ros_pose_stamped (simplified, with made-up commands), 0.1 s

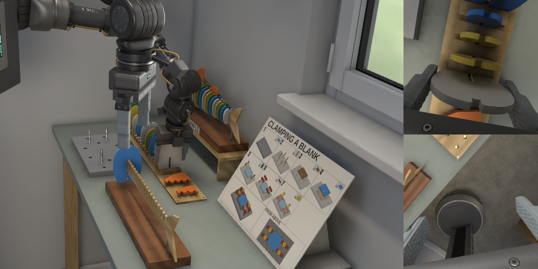R 581 -251 442, 0 0 -100, 0 -100 0, 110. L 482 488 62, -15 22 -96, 83 56 0, 83. Base. Camera 870 -1209 835, -16 92 -37, 98 19 7
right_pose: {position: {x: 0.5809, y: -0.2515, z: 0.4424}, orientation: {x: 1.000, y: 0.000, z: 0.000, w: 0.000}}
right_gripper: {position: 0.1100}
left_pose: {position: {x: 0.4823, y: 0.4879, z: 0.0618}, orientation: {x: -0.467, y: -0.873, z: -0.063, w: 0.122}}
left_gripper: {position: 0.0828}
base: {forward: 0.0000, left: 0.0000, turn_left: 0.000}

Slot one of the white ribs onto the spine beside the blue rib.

right_pose: {position: {x: 0.5809, y: -0.2519, z: 0.4423}, orientation: {x: 1.000, y: 0.000, z: 0.000, w: 0.000}}
left_pose: {position: {x: 0.4821, y: 0.4877, z: 0.0621}, orientation: {x: -0.470, y: -0.872, z: -0.063, w: 0.122}}
left_gripper: {position: 0.0737}
base: {forward: -0.0002, left: 0.0000, turn_left: 0.000}
